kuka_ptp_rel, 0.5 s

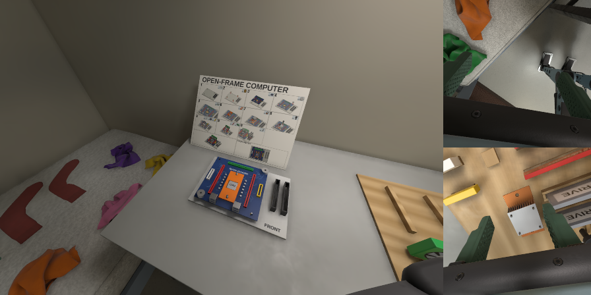R joints 114 115 -76 60 90 -98 -105, 121 -828 122, 0 1 -100, 78 -62 -1, 64. L joints 126 94 -85 124 -85 97 -150, 358 460 102, -1 0 -100, 0 -100 0, 110. Torso joints 335. Base. Camera 220 -14 444, 74 -13 -66, -17 -99 0

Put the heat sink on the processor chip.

R: PTP_REL {A1 1.24, A2 -5.31, A3 -6.13, A4 -16.72, A5 1.19, A6 4.79, A7 -19.50}
